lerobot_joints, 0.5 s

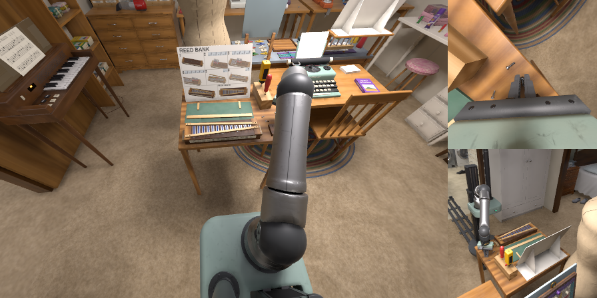R joints 14 59 -14 65 13 53 9, 676 -251 787, 7 -5 -100, -61 -79 0, 8. Torso joints 452. Camera 4 143 1453, 57 -5 -82, -10 -100 0
{"j1.pos": 13.8, "j2.pos": 58.5, "j3.pos": -13.9, "j4.pos": 65.1, "j5.pos": 13.1, "j6.pos": 52.8, "j7.pos": 9.4, "grip.pos": 7, "t1.pos": 452.4}

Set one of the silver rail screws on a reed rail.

{"j1.pos": -6.7, "j2.pos": 42.4, "j3.pos": -24.5, "j4.pos": 92.1, "j5.pos": 9.8, "j6.pos": 31.3, "j7.pos": 22.0, "grip.pos": 0, "t1.pos": 451.7}
